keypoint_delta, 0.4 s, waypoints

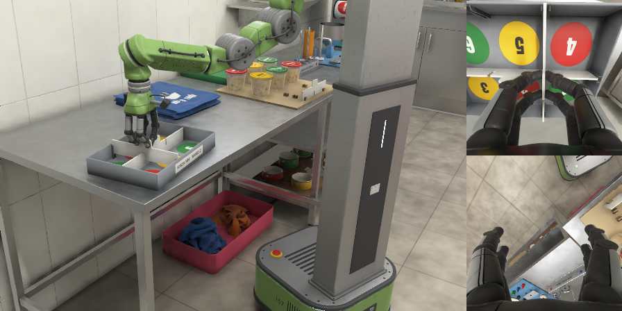R 623 401 2159, 0 100 0, -98 0 -22, 126, tips 18 -74 147, 18 74 147, -18 74 147, -18 -74 147. L -239 534 1289, 2 100 2, -42 2 -91, 0, tips 18 5 146, 18 -8 146, -18 -7 145, -18 6 145. Base. Camera 610, 1 40 91, 100 -2 0

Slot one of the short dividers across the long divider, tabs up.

R500500500500500500500500500i500500500m500500500 L500510500498500496502500504t500470479i500544464m500541468r500460468 B500500500
